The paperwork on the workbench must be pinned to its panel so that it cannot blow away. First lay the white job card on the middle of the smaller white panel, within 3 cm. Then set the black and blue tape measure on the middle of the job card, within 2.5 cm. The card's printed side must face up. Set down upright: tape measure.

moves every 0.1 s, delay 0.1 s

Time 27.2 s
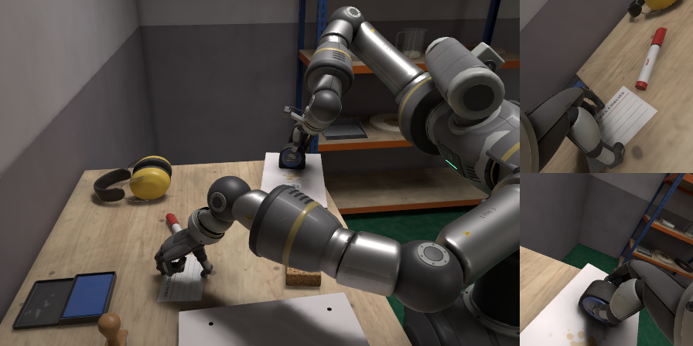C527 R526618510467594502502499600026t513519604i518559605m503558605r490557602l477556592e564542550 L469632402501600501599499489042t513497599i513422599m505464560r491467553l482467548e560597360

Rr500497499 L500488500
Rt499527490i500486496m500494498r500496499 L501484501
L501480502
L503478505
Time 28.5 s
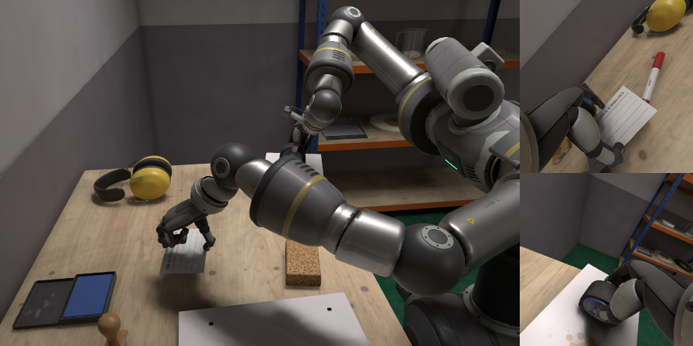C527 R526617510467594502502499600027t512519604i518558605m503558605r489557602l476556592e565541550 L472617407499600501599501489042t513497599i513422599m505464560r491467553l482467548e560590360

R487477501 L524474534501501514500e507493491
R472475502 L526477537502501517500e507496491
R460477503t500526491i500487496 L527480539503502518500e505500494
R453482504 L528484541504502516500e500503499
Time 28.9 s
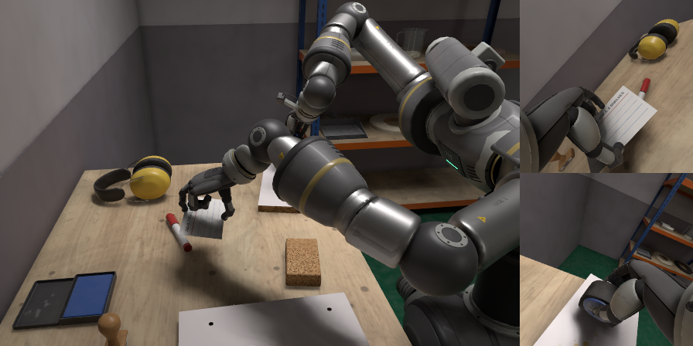C527 R517607511467594502503499600027t512519604i518558605m503558605r489557602l477556592e566539549 L481606421478598503597522487042t513497599i513422599m505464560r491467553l482467548e562588357

R450486503 L529486543505502512500e495502506
R449489503e481510488 L529489546505502506500e490500514
R449491503e479515489 L529492546504502502500e486497521
R450495505t501527491i500486496e478516486 L529497547503502499500e484497525
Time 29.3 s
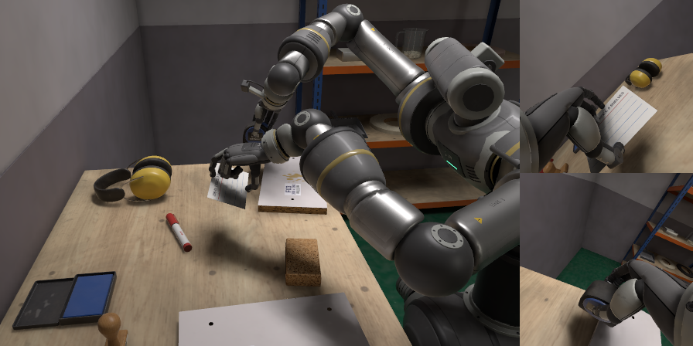C527 R499602512467594502503499600027t512519604i518558605m503558605r489557602l477556592e561541545 L492601438464593510592537487042t513497599i513422599m505464560r491467553l482467548e560588360

R450496504e477519485 L528501547503502498500e483498528
R456497503e480517485 L528503546503502497500e483500531
R465498503e482518487 L529506546503502496500e484500534
R474498502e486518492 L529508547500503492500e484498539
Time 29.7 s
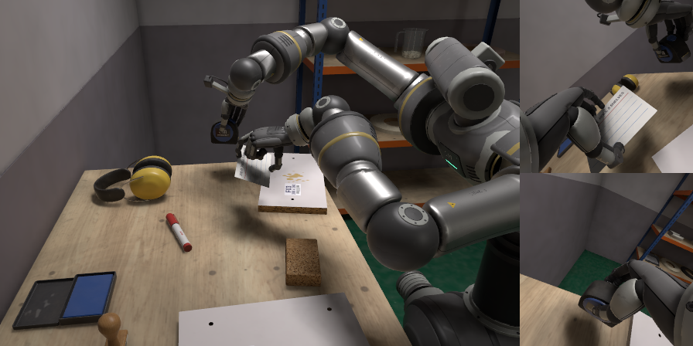C527 R478601514467595502503499600027t513519605i518558605m503558605r489557602l477556592e552548539 L504601458467593515592535486042t513497599i513422599m505464560r491467553l482467548e553588371

R482499501e489517496 L527510546497502488500t499498499m500500499r500499499l500499499e485495545
R491500501e494510498 L525513544494502485500e486494548
L523517542493502484500e489496549
L523523540492501485500e493500549
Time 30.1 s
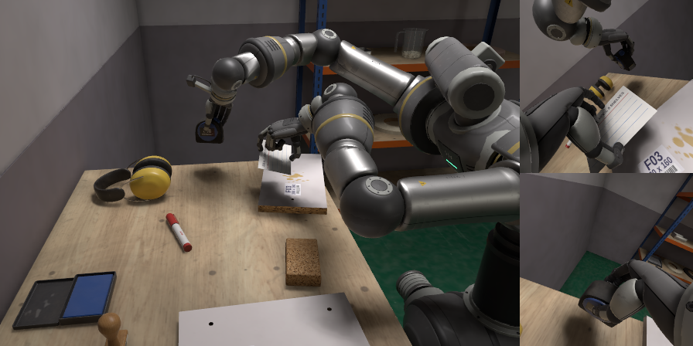C527 R470600514467594502503499600027t513519605i518558605m503558605r489557602l477556592e547554537 L516605477482598513596520482042t513497598i513421599m505464559r491466553l482466548e547586390

L522528538492501487500e496503546
L517531530494501492500e499499532
R500500499 L511531519497501496500e500492517
L506526509e500490506
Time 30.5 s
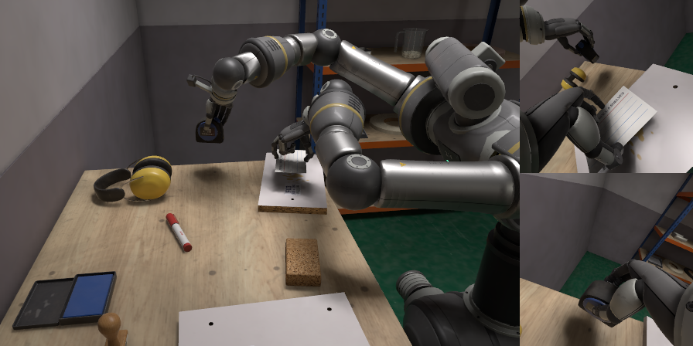C527 R470600514467594502502499600027t513519605i518558605m503558605r489557602l477556592e547554537 L525617493501600502598500480042t512497598i513421599m505464559r491466552l482466547e545586408

L503521503e500498502
L500515501
L500510500
L500505500
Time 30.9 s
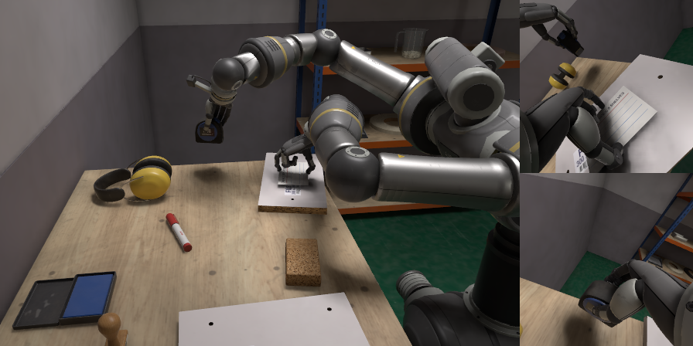C527 R470600514467594502502499600027t513519605i518558605m503558605r489557602l477556592e547554537 L527626495502600501598499479042t512497598i513421599m505464559r491466552l482466547e545585410

hold
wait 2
Lt500499500i500503500
Lt500499500i500500499
Lt500501501i500499501
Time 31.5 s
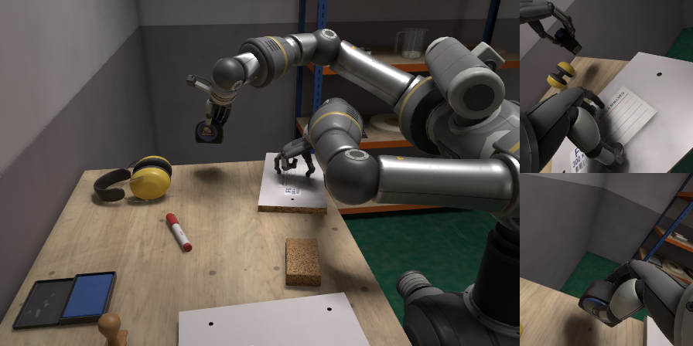C527 R470600514467594502502499600027t513519605i518558605m503558605r489557602l477556592e547554537 L527627495502600501598499479042t512497598i513421599m505464559r491466552l482466547e545585410

Li500499502
Rt501527491i499487496l501497500 Lt500502503i500498503
Lt500503503i500499503m500500502r500500501l500500501
Lm500500503r500500502l500501502
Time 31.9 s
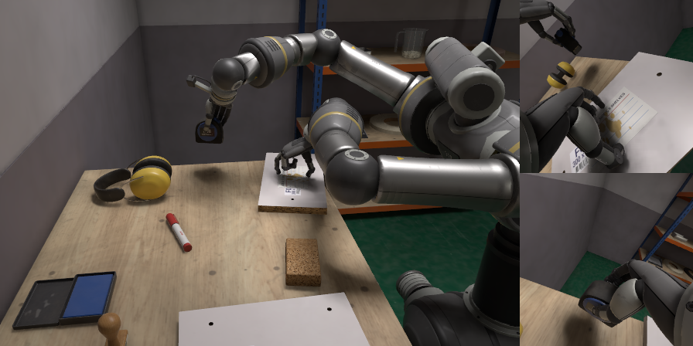C527 R470600514467594502502499600027t513519605i517558605m503558605r489557602l477556592e547554537 L527627495502600501598499479045t512499600i513419601m505464559r491466552l482466547e545585410

hold
Rt501528490i500485496l500498499 L500498500i500501501
L500495500r500500501
L500488498
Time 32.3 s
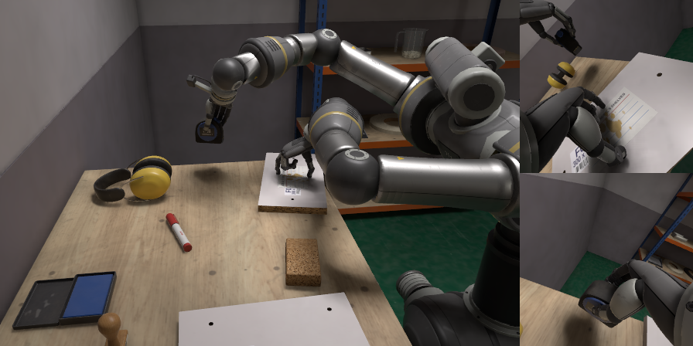C527 R470601514467594502502499600027t513519605i517558605m503558605r489557602l477555592e547554537 L527627495502600501598499479047t512501602i513419603m505464562r491466554l482467549e545585410

L501478495e502477495
L501470486e503467486
L501466475500500501500m500500501r500500501l501500501e505471475
R506500498t500527491i500486496 L501468465501500502500e506480466
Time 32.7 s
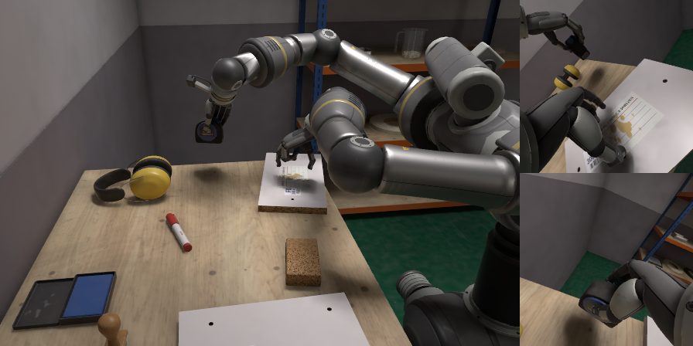C527 R470600514467594502503499600027t513519604i517558605m503558605r489557602l477555591e547554537 L527617491501600501598499479046t512501602i513420604m505464562r491466555l482467549e546574404

R516499494 L502470459501500504500e507486459
R530500490 L503475456501500506500e509492455
R541500486 L503479453502500508500e514492452
R548502484 L503482452503500509500e517498449
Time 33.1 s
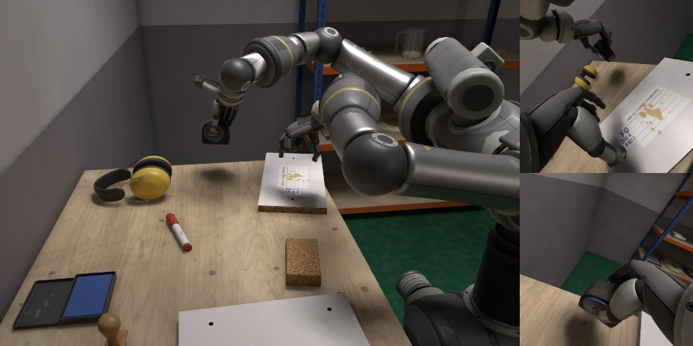C527 R476601512467594502502499600027t513519605i517558605m503558605r489557602l477555591e549553540 L527606476496600503598505479046t512501602i513420604m505464563r491466556l482467550e549571390

R549504483 L504484451503500509500e518507450
R548507484 L503488451502500509500e522510450
R548508484 L502489450502500508500e528506450
R549508484 L503489454502500507500
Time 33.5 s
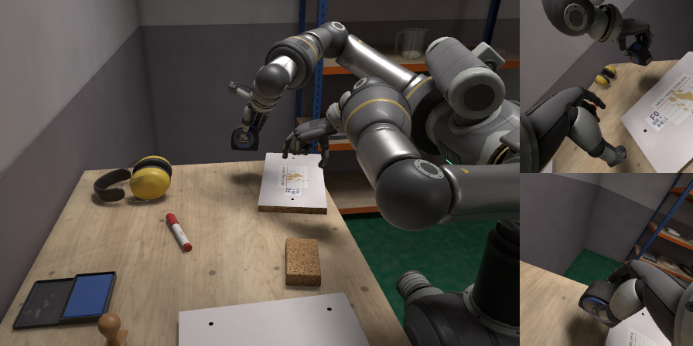C527 R499603504466594502502499600027t513519605i517558605m503558605r489557602l477555591e554550546 L528599453481598507596521479046t512501602i513420604m505464563r491466556l482467550e560572363

R548511483 L503493461501500505500
R542513485e502489493 L500496470
R536512488e501489491 L500498479
R529509491 L501497487
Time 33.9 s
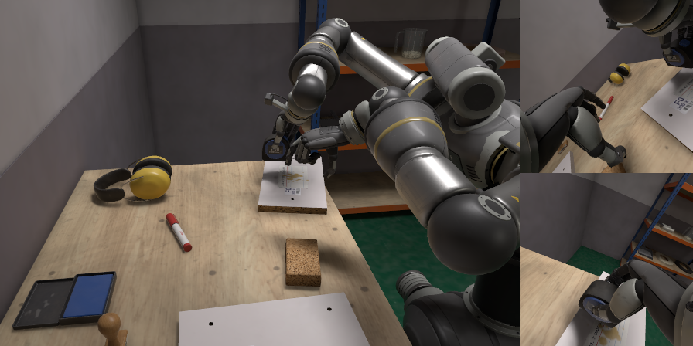C527 R516607498466594502502499600027t513519605i517558605m503558605r489557602l477555591e555548545 L529596439475596509594526480046t512501602i513420604m505464563r491466556l482467550e569575351

R520508494
R510511496 L499501499
R504516498
R502516499
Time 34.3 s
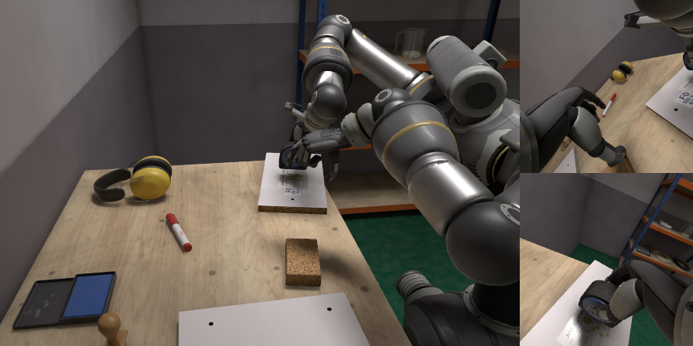C527 R526613495467594502502499600027t513519605i517558605m503558605r489557602l477555591e554547542 L529596435475596509594526480046t512501602i513420604m505464563r491466556l482467550e572575349

R500512500
R500506500t500526491l499498500
hold
R500499500
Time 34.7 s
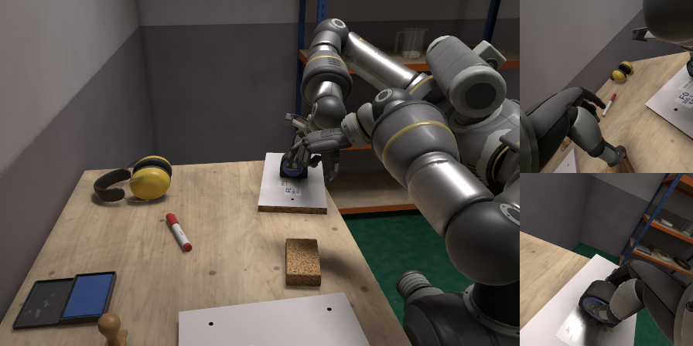C527 R526617495467594502502499600027t513519604i517558605m503558605r489557602l477555592e552548541 L529595435475596509594526480046t512501602i513420604m505464563r491466556l482467550e572575349

hold
hold
R500500500t499514496i500493498m500497499r500498500l500499500
Rt501500500i500499500m500499500r500499500l500500499
Rt500499500i500501500m500501500r500501500l500501500
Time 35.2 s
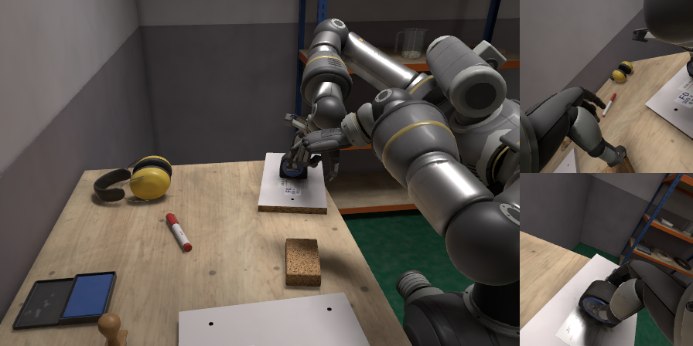C527 R526618495467594502502499600028t513518605i517559605m503558605r489557603l477555592e552548541 L529595435475596509594526480046t512501602i513420604m505464563r491466556l482467550e572575349

hold
Rt500501500i500501500m500502500r500502500l500502500
Rt500500499i500501500m500502500r500502500l500502500
Rt500496499i500505500m500505500r500505500l500505500
Rt499492499i500508500m500508500r500509500l500511500
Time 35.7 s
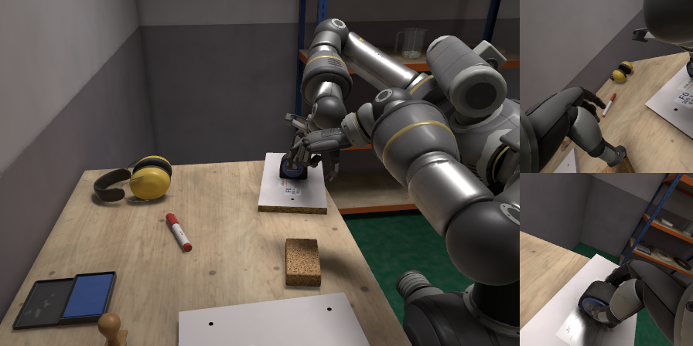C527 R526617495467594502502499600033t513516604i517561606m503561605r489560602l477558592e552548541 L529595435475596509594526480046t512501602i513420604m505464563r491466556l482467550e572575349

Rt499491500i501509500m500510500r500510500l500513500
Rt500495500i501505500m500506500
hold
hold
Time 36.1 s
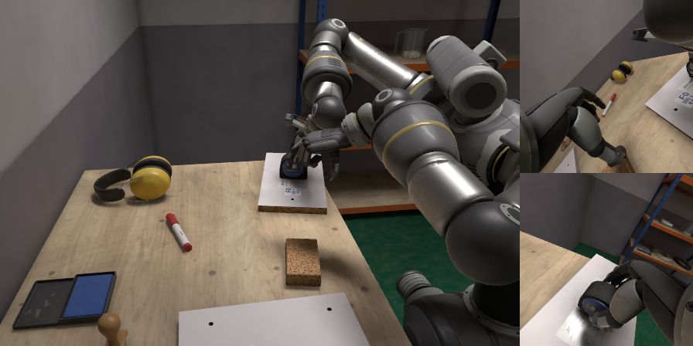C527 R526617495467594502502499600049t513508604i518569606m503570605r489570602l477571592e552548541 L529595435475596509594526480046t512501602i513420604m505464563r491466556l482467550e572575349

R501497500t500498500i500503499m500502500r500503500l500503500
R503492500i500503500m500503501r500503500l501501501
R507482500i500503500m500503500
R510472499l500501500e511489506
R513462499
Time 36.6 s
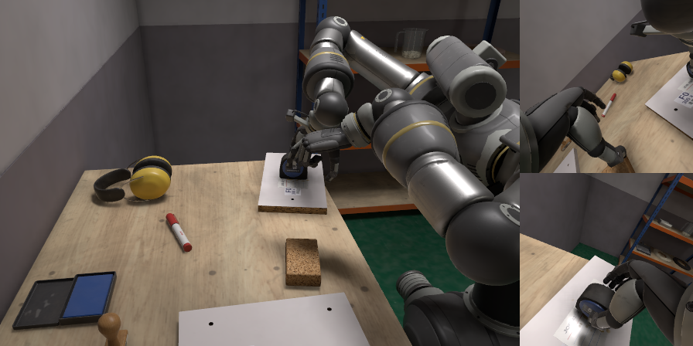C527 R527614495467594502502499600053t513507604i518572605m503572606r489572602l477573592e554546542 L529595435475596509594526480046t512501602i513420604m505464563r491466556l482467550e572575349

R515456499e523474503
R516454499e528469501 L500499500500500501500
R516460499
R510474499
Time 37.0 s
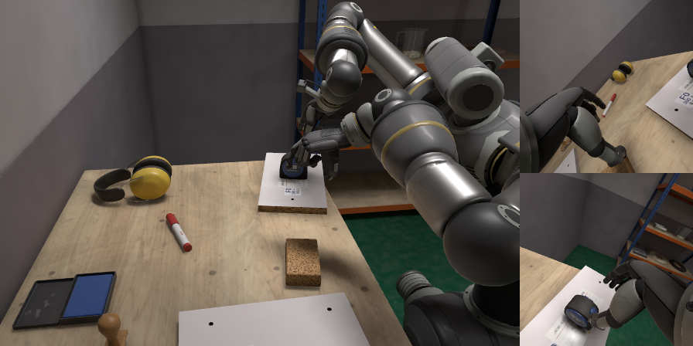C527 R534594495466594501502499600054t513506604i518572605m503573605r489573602l477573592e566534543 L529595435474596509594527480046t512501602i513420604m505464563r491466556l482467550e571575349

R502489500
R500497500
hold
hold
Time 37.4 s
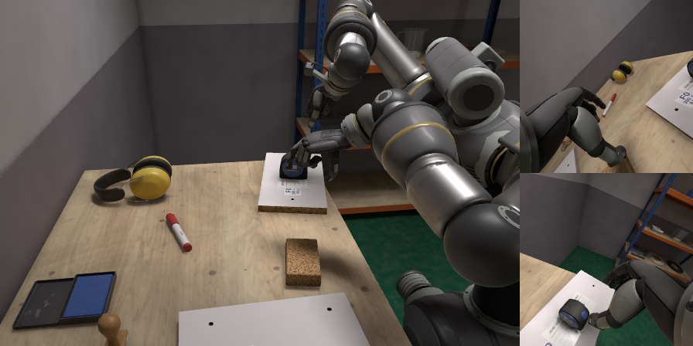C527 R536589495467594502502499600054t513506604i518572605m503573605r489573602l477573592e567533544 L529596435474596509594527480046t512501602i513420604m505464563r491466556l482467550e571575349

hold
hold
hold
hold
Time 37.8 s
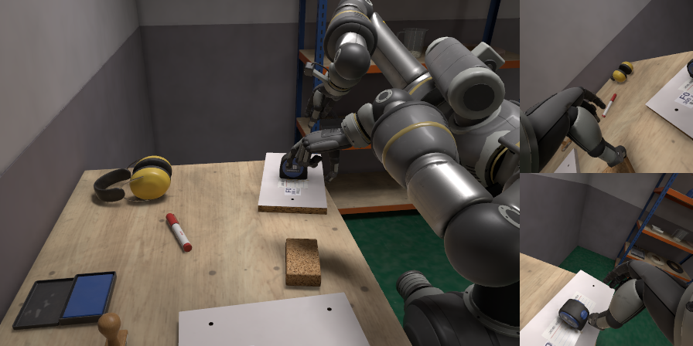C527 R536589495467594502502499600054t513506604i518572605m503573605r489573602l477573592e567533544 L529595435474596509594527480046t512501602i513420604m505464563r491466556l482467550e571575349

hold
hold
hold
hold
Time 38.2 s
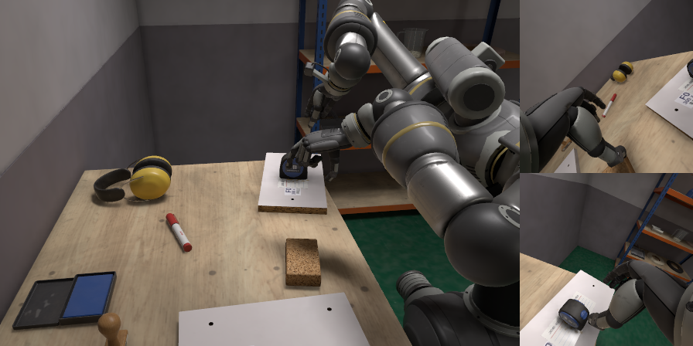C527 R536589495467594502502499600054t513506604i518572605m503573605r489573602l477573592e567533544 L529595435474596509594527480046t512501602i513420604m505464563r491466556l482467550e571575349

hold
hold
hold
hold
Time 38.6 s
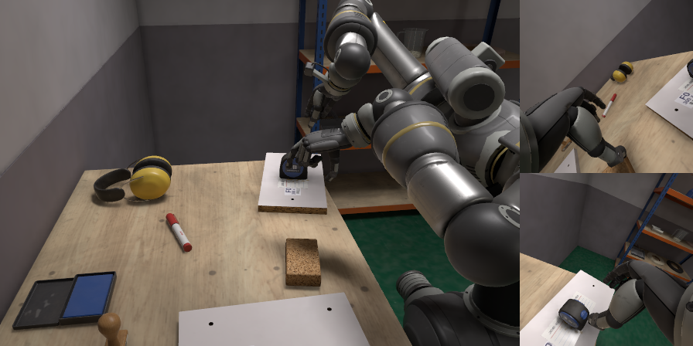C527 R536589495467594502502499600054t513506604i518572605m503573605r489573602l477573592e567533544 L529595435474596509594527480046t512501602i513420604m505464563r491466556l482467550e571575349

done
